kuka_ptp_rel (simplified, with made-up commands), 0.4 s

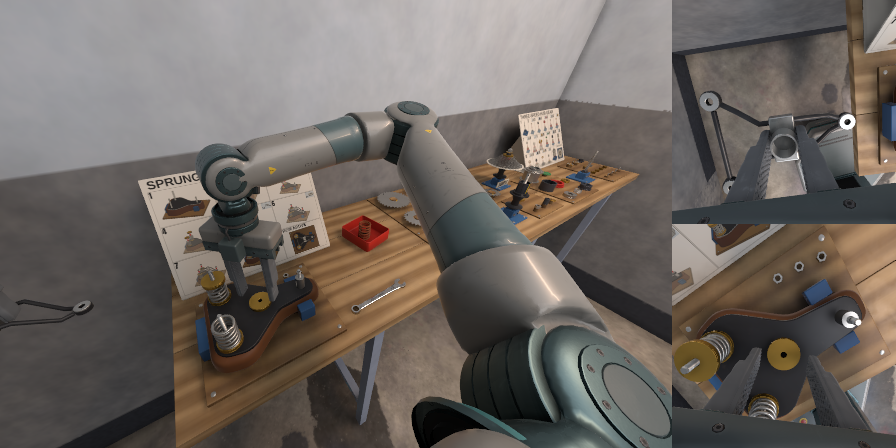R joints 108 36 -96 122 -76 86 -46, 485 -132 92, 0 0 -100, -75 -66 0, 58. L joints 109 39 -89 99 107 -100 54, 594 209 184, 0 0 -100, -14 -99 0, 30. Torso joints 576. Base. Head -38 35. Camera 125 -54 489, 64 -51 -57, -62 -79 0

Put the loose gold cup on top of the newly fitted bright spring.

R: PTP_REL {A1 -0.28, A2 -0.25, A3 -0.12, A4 0.05, A5 -0.33, A6 -0.21, A7 0.29}
L: GRIP(0.0)
